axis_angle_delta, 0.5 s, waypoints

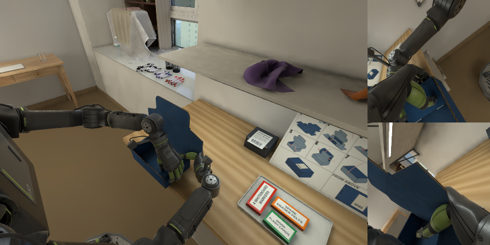R 582 -55 967, -26 96 -7, 97 26 -1, 96, tips 14 -7 124, 21 106 124, 4 106 125, -13 107 121, -28 104 102. L 460 -106 926, 0 10 -99, -3 99 10, 41, tips 15 -20 124, 21 -75 125, 4 -77 125, -12 -73 122, -28 -75 109. Base. Camera 230 -463 1518, 53 59 -61, 75 -66 1

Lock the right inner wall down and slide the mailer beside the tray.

right position: 0.1 -0.1 0.1; rotation: -0.16 0.03 -0.99 0.4; thumb: 0.2 -0.1 -0.1; index: 0.0 0.0 0.0; middle: 0.0 0.0 0.0; ring: 0.0 0.0 0.0; little: 0.0 0.0 0.0
left position: 0.0 0.1 -2.5; rotation: -1.00 -0.04 0.00 9.6; gripper: 2.8; thumb: 0.0 -0.7 0.0; index: 0.0 0.6 0.0; middle: 0.0 0.5 0.0; ring: 0.0 0.6 0.0; little: 0.0 0.6 0.0
base: 0.0 0.0 0.0
